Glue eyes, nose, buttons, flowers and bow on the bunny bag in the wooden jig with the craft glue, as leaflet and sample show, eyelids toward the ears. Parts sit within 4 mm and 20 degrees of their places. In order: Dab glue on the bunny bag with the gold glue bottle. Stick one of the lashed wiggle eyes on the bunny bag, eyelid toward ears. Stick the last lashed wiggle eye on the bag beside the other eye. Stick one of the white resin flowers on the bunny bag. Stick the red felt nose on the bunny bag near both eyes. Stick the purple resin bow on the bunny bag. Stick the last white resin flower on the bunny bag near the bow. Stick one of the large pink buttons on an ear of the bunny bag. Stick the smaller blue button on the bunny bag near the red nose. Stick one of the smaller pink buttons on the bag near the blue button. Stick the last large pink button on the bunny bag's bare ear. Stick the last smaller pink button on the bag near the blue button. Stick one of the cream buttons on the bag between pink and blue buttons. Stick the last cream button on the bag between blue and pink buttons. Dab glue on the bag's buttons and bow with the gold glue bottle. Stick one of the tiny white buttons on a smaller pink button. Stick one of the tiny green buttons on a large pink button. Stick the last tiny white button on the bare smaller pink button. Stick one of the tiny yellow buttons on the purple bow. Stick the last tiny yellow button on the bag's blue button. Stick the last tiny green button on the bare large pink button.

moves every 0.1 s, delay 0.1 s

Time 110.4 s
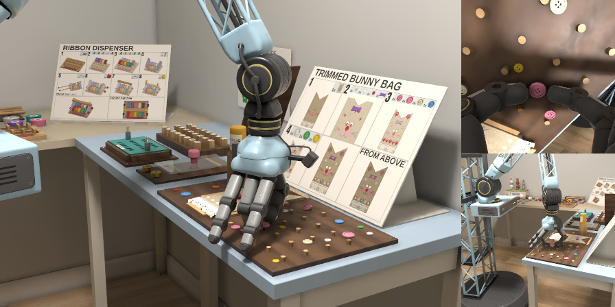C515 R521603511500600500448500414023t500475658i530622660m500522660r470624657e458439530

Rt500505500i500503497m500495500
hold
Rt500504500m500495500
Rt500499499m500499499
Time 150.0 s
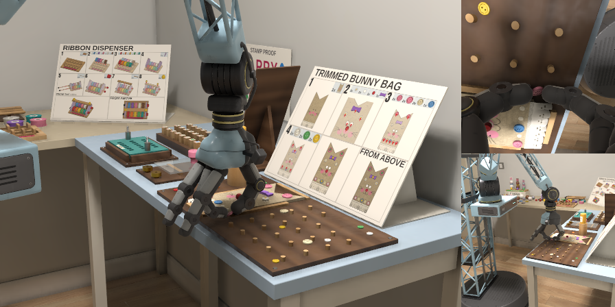C515 R505602521501600501417501444011t500481658i530617664m500515660r470617664e474440460

R500500500500500500500
hold
hold
R501501497
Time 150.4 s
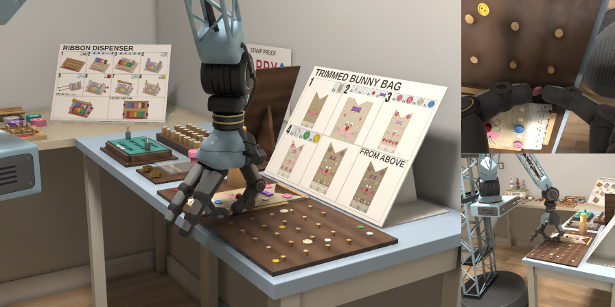C515 R505602521501600501417501444011t500481658i530617664m500515660r470617664e474440460

R502503494
R502504495499500501500
R501504498
R500502500500500500500
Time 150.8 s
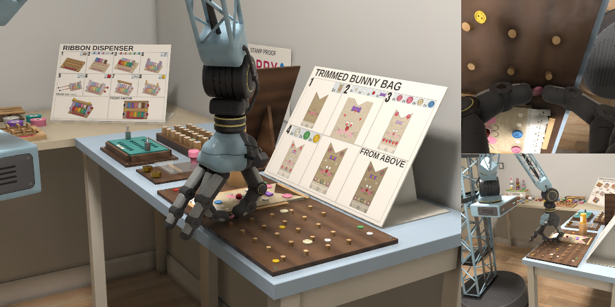C515 R505604519500600500417500444011t500481658i530617664m500515660r470617664e475441459

hold
hold
hold
Rm500499500
R500499500
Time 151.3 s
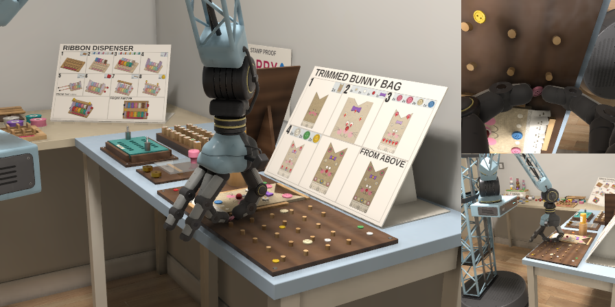C515 R505604519500600500417500444011t500481658i530617664m500515660r470617664e475441459

Rt500499500m500500499
R500499500m500501500
R500498500t500498500
R500497500t500498500m500502500
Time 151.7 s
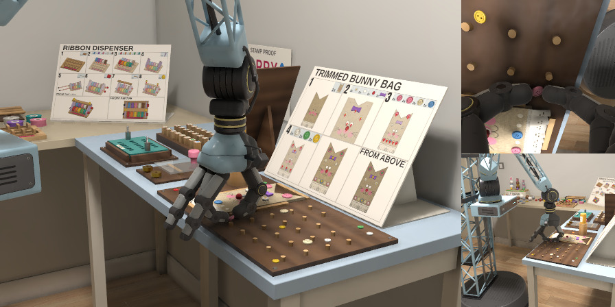C515 R505604519500600500417500444012t500480658i530617664m500516660r470617664e475441459

R500495500t500497500i500503498m500504500r500503498
R500494500t500498500i500505496r500505496
Rt500499500i500506495r500506495
R500499500
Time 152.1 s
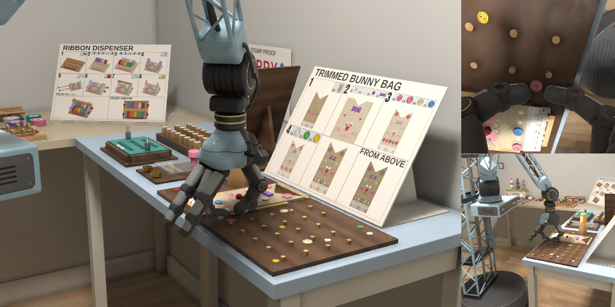C515 R505601519500600500417500444018t500478658i530620661m500519660r470620661e474440458

Ri500503497r500505496
Ri500502498
R500500501500502500500
R501500501500512500500
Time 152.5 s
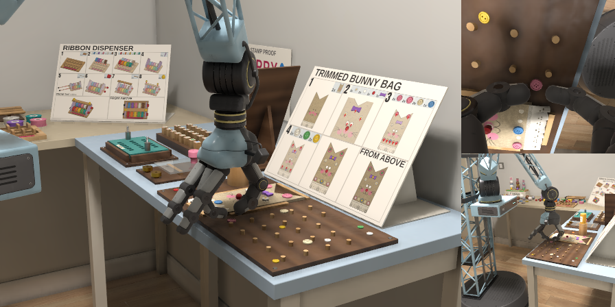C515 R505601519500600500417500444018t500478658i530624658m500519660r470624658e474440458

R501501501500521500500
R500503501500517500500
R500505500
R500506500
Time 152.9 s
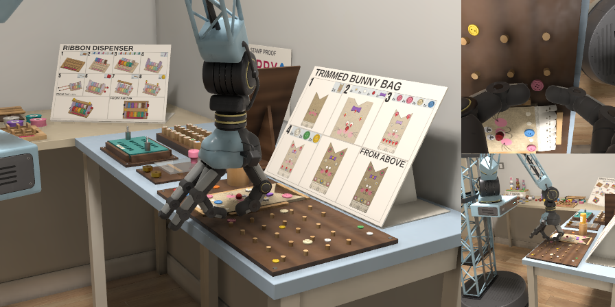C515 R506602520500600500407500463019t500478658i530624657m500519660r470625657e473439462

R500506500
R500505500
R500504500
hold
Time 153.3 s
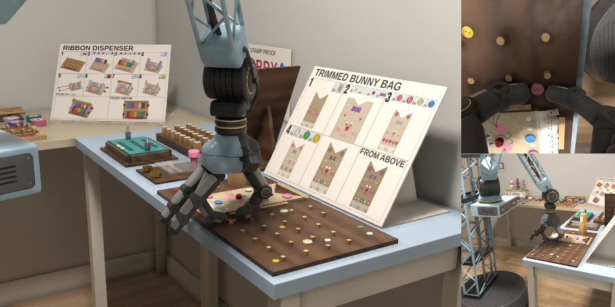C515 R506605520500600500407500463018t500478658i530624657m500519660r470625657e475440463

hold
Rt500502500m500499500
Rt500505500m500496500
hold
Rm500496501
Rt500503501m500496501
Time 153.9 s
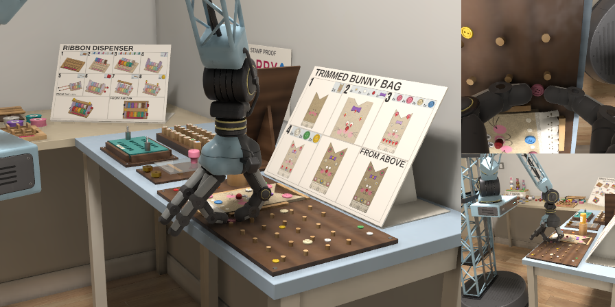C515 R506605520500600500407500463012t500481657i530624657m500516659r470625657e475440463

Rt500499500i500499501m500499500r500498501
Ri500496503r500497503
Ri500495504r500495504
Rt500501500i500495504m500498500r500495504
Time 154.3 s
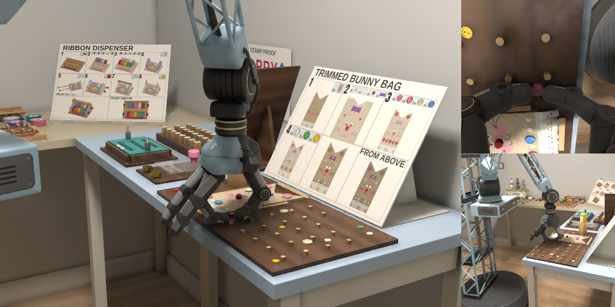C515 R506605520500600500407500463011t500481657i530621660m500516660r470623659e475440463

Ri500496503m500498500r500497502
hold
R500500500i500498502
R500497500
R500491501500501500500
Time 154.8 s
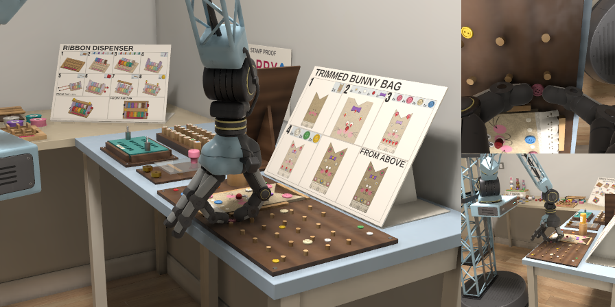C515 R506605520500600500407500463011t500481658i530617663m500515660r470614666e475440463

R500482503500507500500
R499476505499516501500
R499480509499530502500
R499489513500541503500
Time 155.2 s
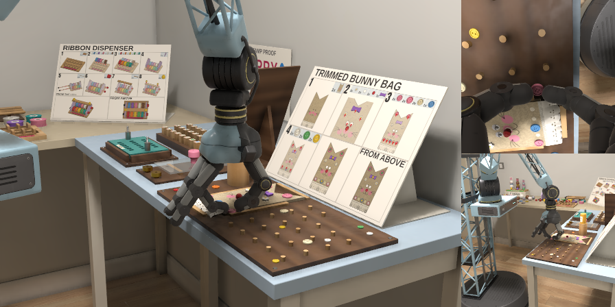C515 R505597521500600500402499479011t500481658i530617664m500515660r470614666e469434465

R499497514501546503500
R499499514501547502500e497496520
R499500514501548502500e496496521
R498501514501546503500
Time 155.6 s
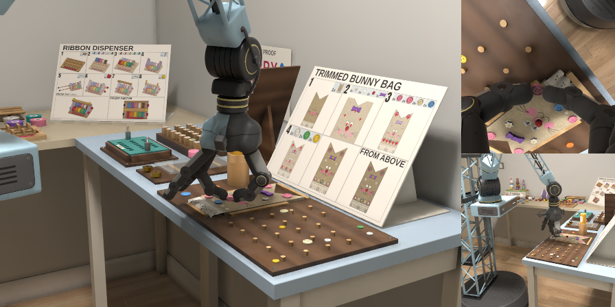C515 R505595528497600502410496544011t500481658i530617664m500515660r470614666e467432474

R498504512501539502500
R499508509501531501500
R499512505501518501500
R499513501
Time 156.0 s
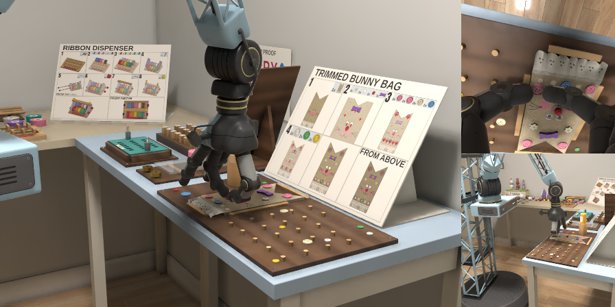C515 R504598532496600505446493584011t500481658i530617664m500515660r470614666e467432482

R500509500
hold
hold
hold
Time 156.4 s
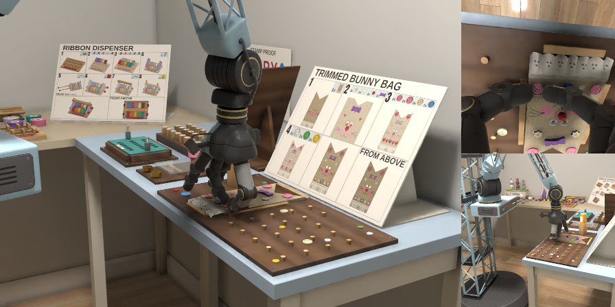C515 R504601533496600506447493585011t500481658i530617664m500515660r470614666e469433482

R499500500
R498500501500500499500
R498501501
R499503501
R500504500
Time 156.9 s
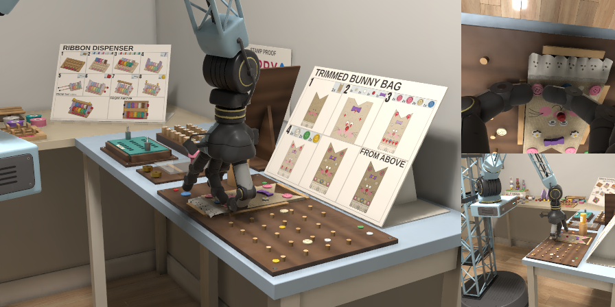C515 R504601533497600506447493585011t500481658i530617664m500515660r470614666e468433483

R501503500
R500501500
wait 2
Rr500503498
R500499500t500500499m500499500r500501500
